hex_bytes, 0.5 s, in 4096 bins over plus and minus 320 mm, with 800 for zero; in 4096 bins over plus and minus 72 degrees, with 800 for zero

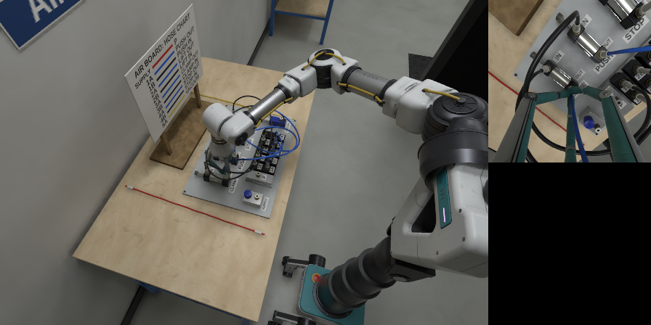R -81 895 562, -1 100 -1, 99 1 -13, 0, tips 0 -4 199, 8 -4 197, -4 6 198. Base. Camera 1841, 0 83 56, 100 1 0

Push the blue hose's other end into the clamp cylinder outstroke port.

80280683C800800800EF6800800800800800800800800800802800800
